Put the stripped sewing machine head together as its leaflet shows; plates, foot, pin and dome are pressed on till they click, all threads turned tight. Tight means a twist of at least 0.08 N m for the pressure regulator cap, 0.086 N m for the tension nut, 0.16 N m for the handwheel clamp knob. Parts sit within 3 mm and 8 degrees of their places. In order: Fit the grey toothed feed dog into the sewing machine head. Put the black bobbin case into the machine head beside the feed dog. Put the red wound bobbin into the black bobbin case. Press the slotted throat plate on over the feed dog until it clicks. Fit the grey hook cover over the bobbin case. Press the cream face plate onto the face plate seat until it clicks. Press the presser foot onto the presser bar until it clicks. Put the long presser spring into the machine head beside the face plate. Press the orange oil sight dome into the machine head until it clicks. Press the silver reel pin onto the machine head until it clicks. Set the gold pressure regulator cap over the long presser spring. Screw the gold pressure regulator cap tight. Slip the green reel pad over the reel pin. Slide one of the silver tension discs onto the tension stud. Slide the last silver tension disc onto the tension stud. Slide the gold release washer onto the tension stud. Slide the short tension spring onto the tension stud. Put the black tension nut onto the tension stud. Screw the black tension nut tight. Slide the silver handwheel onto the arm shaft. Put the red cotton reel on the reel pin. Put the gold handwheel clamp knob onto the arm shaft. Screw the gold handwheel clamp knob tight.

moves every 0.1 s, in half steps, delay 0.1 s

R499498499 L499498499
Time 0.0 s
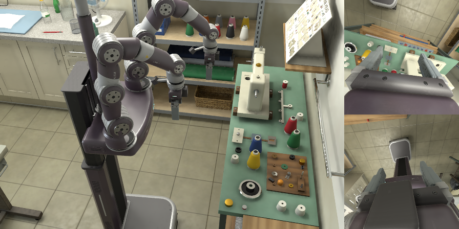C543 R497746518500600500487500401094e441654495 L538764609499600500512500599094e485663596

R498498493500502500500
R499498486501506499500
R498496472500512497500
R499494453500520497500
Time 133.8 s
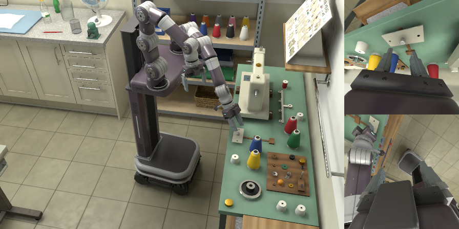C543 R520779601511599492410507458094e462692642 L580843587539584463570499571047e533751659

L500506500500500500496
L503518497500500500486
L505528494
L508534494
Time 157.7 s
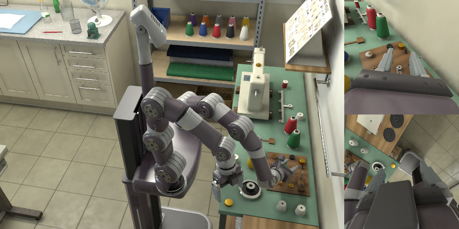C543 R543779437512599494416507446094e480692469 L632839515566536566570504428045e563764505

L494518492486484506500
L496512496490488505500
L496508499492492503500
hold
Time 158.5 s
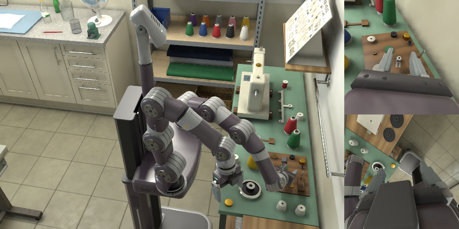C543 R543779437512599494416507446094e480692469 L631844513555546569578501437045e564766505

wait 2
L500496503
L499496504
L499498504
hold
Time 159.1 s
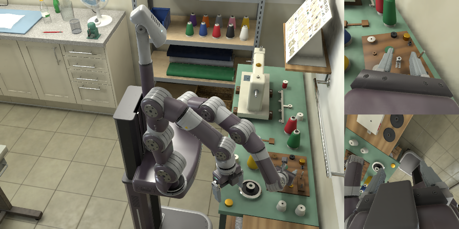C543 R543779437512599494416507446094e480692469 L631843514555546569578501437045e564766505

hold
hold
L502506507500498500495
L505514512500496500484
L508522518500496500500
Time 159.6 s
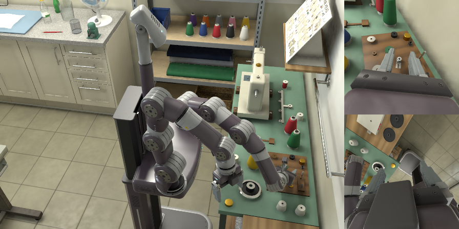C543 R543779437512599494416507446094e480692469 L632845515554546570579501439029e565768506

L510528519499496499500
L506528514
L502524507
L499516501500500500500
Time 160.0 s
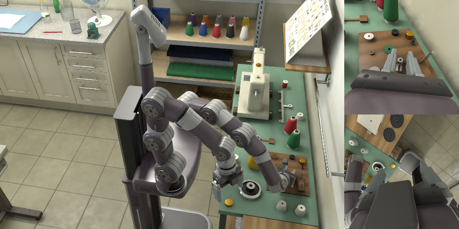C543 R543779437512599494416507446094e480692469 L634851518553546571580501440029e566773507

L499510501
L499504501
hold
hold
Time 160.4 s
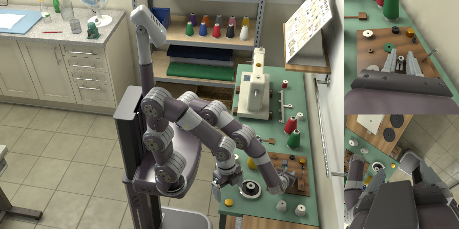C543 R543779437512599494416507446094e480692469 L634853518553546571580501440029e566776507

L499498501500500500472
hold
hold
hold
hold
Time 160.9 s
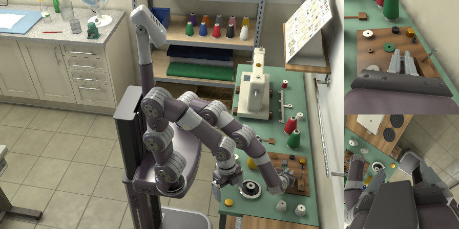C543 R543779437512599494416507446094e480692469 L634853518553546571580501440013e566776507

L499490501
L499482501
L499476501
L499474501
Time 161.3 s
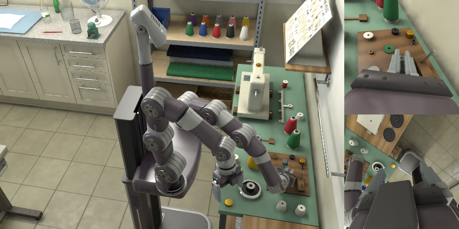C543 R543779437512599494416507446094e480692469 L634851518553546571580501440013e566774507

L499480501
L499486501
hold
L499496501
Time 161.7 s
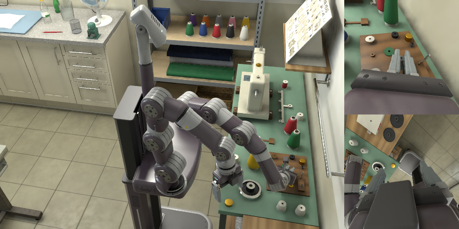C543 R543779437512599494416507446094e480692469 L634847518553546571580501440013e566770507

hold
hold
L499484501
L497468500
L497446500
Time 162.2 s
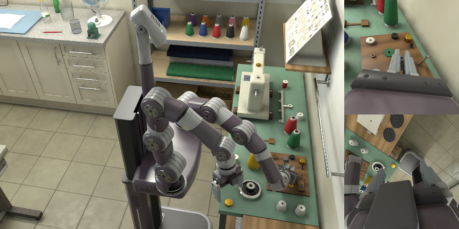C543 R543779437512599494416507446094e480692469 L634844517553546571580501440013e566767507

L497432500499498499500
L499436501
L497452503
L497468503501500499500
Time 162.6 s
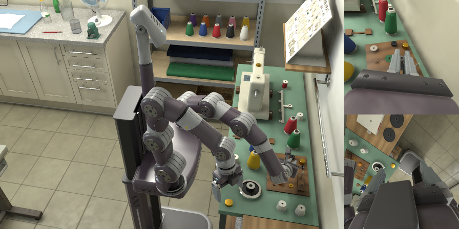C543 R543779437512599494416507446094e480692469 L634832517553547571580500440013e565758508

L499480501
hold
L499496501
hold
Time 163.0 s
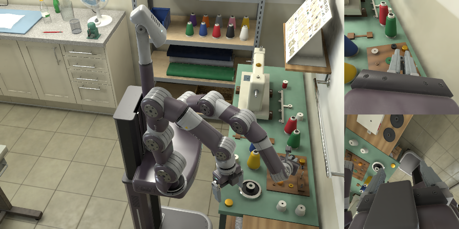C543 R543779437512599494416507446094e480692469 L634829517553546571580500440013e564754508

hold
B500501501
B499508506
B497520515
B495534526
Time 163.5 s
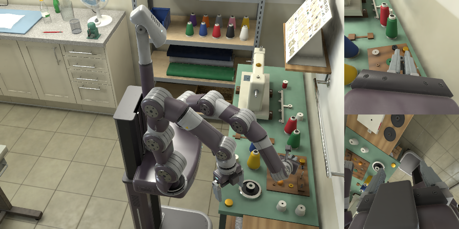C543 R544780439513599494417507445094e480692470 L634829520552546572581500442013e565754510

B493546535
B492555542
B491559545
B490558545
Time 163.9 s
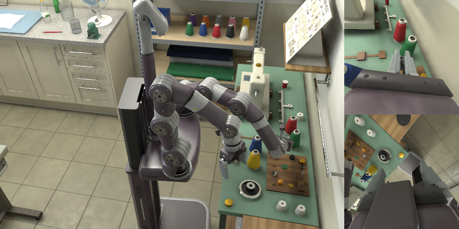C543 R554779474513599495425507434094e487692496 L633829566542546578588500452013e565754547

B491553541
B493546536
B495535527
B497522516
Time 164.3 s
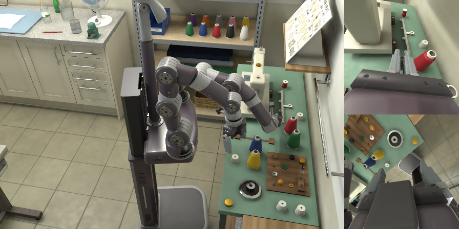C543 R559779503514599496432507427094e490692517 L627829603534546582593500462013e562754576

hold
hold
hold
hold
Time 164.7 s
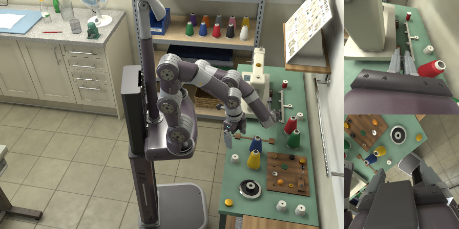C543 R559780503514599497433507426094e490692519 L626829604533546583593500463013e562754578

hold
hold
hold
hold
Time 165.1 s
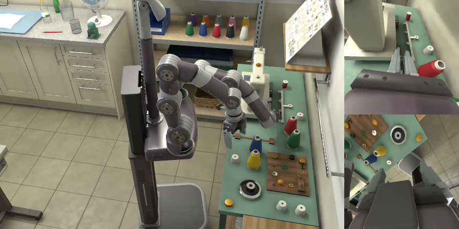C543 R559779505514599497433507426094e490692519 L626829605533546582593500463013e562754578

L497484503503500503500
L493466507507500507500
L488440516513498512500
L486414522521496516500
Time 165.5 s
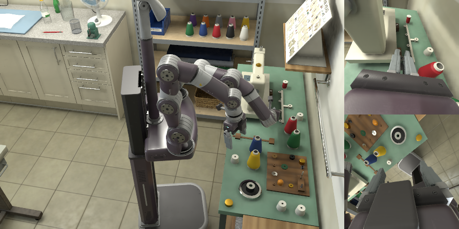C543 R559780504514599497433507426094e490692519 L626824606531544584593505463013e561752579

L483398525525496520500
L482390527527496521500
L482386529527494524500
L482386529528494525500
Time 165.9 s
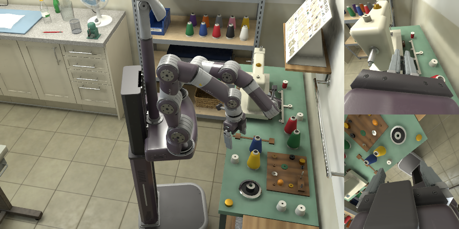C543 R559779504514599497433507426094e490692519 L622799612522531592591528469013e559740581

L481388531530494524500
L479390532530494524500
L478396534530494524500
L479398535530494524500
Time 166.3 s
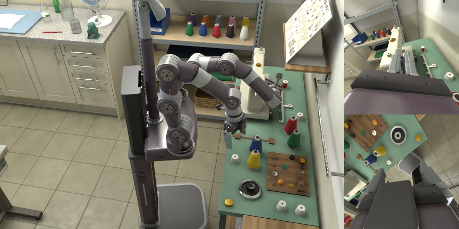C543 R559779504514599497433507426094e490692519 L619778618515516597586547479013e557733583

L479402535528492525500
L481406537528492525500
L482410538528492522500
L484414536528492522500
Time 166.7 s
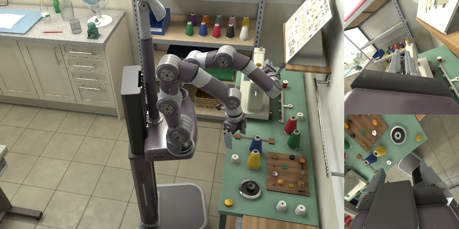C543 R559779504514599497433507426094e490692519 L615756626508496600575566497013e553725589

L485416538527490524500
L487418539527490524500
L487424539530490524500
L488426538528490522500
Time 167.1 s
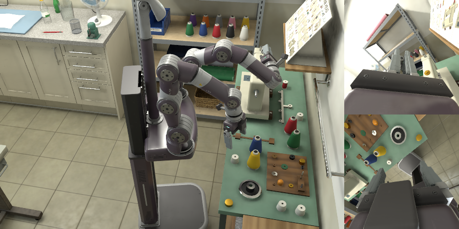C543 R559779504514599497433507426094e490692519 L613738634504476597561578516013e551720594

L492430536528490522500
L492434536528488522500
L492440536527488521500
L495442536527488521500
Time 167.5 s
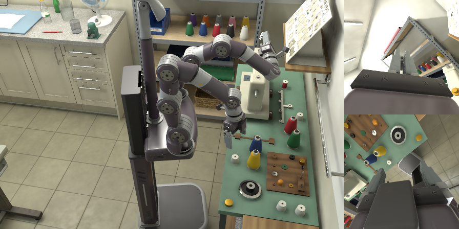C543 R559779504514599497433507426094e490692519 L611726641501460591547581535013e551718599

L496446534527488521500
L498446533528488522500
L499452531527488521500
L501456533527486521500
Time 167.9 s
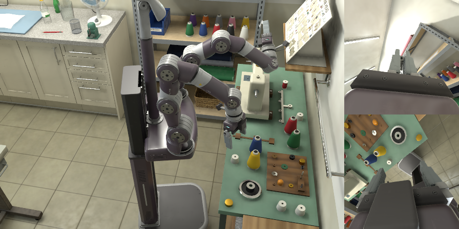C543 R559779504514599497433507426094e490692519 L612714648501442582529578555013e550716605

L502458531528486520500
L502462528528486520500
L502466528527486518500
L500468527527484518500
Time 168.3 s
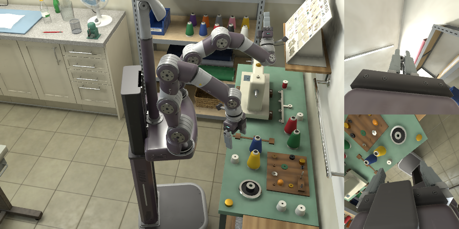C543 R559779504514599497433507426094e490692519 L613705656503425566509566574013e550715614

L502472525528484520500
L503476524528486517500
L504478522528486517500
L504482522528484517500
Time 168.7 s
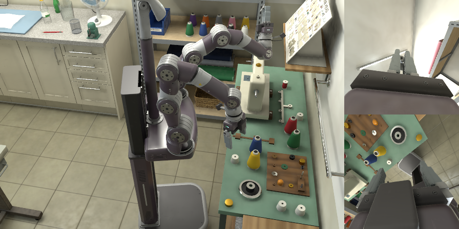C543 R559779504514599497433507426094e490692519 L614700661507414550492549587013e551716621

L503484521528484517500
L501488520529484515500
L503490518529484515500
L503494518529484515500
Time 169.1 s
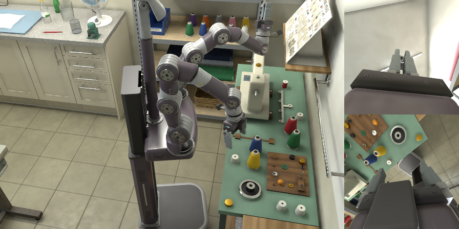C543 R559779505514599497433507426094e490692519 L615697666513406531475527593013e550718629

L501498517529482515500
L502500515528482514500
L501502514529484512500
L499506513531484514500
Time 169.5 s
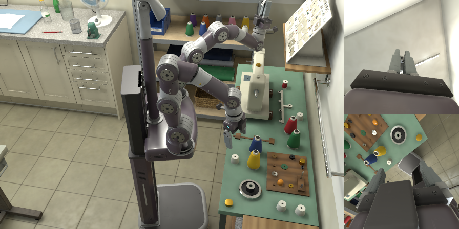C543 R559779505514599497433507426094e490692519 L616698670520403512462504592013e550721637

L498508514531484514500
L497510513528484511500
L498506506516490506500
L499500501
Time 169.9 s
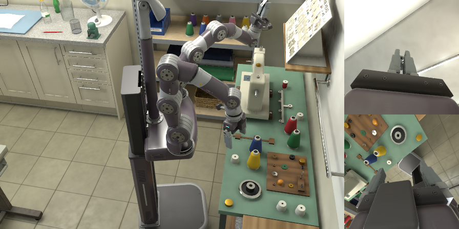C543 R559779505514599497433507426094e490692519 L616700673528404496453483586013e548723643

hold
hold
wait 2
L496496496
L494496495
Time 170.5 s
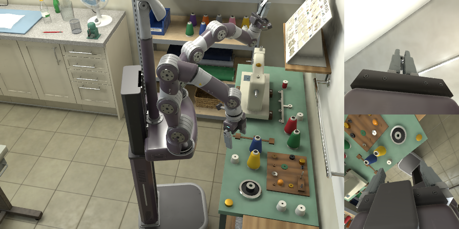C543 R559779505514599497433507426094e490692519 L617700673528404496453483586013e548723644

hold
L497496497503500500500
hold
L497498500500500500500
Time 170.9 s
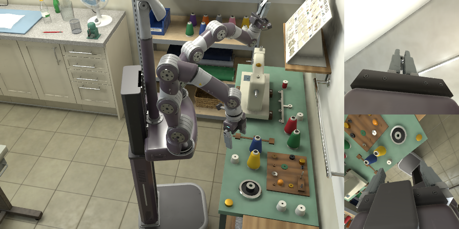C543 R559779505514599497433507426094e490692519 L616700672528404496453483586013e548723643

L496502502506496502500
L496510504519490506500
L495518509529486510500
L494522513530484511500
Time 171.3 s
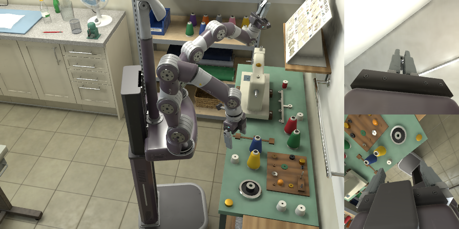C543 R559779504514599497433507426094e490692519 L616702673531406488449473582013e547724647

L492526512532482509500
L492528509532484509500
L493530507532484509500
L492532509533484508500
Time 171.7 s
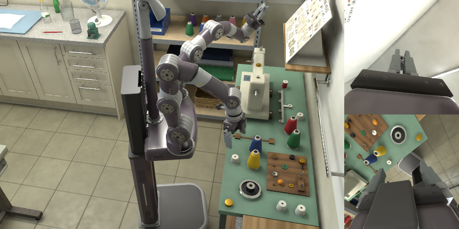C543 R559779505514599497433507426094e490692519 L615707676539412473443454568013e545726653

L489534509533484508500
L489538509533484508500
L489538509533486508500
L489540509532486507500
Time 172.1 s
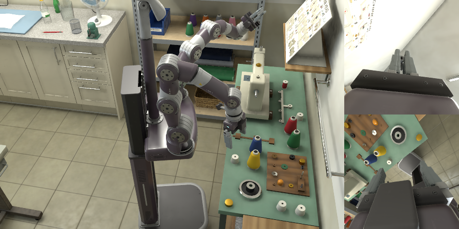C543 R559779505514599497433507426094e490692519 L614716678549424458439436547013e542729659

L489544509532486507500
L488548511533486508500
L488548511534486506500
L489550509533486505500
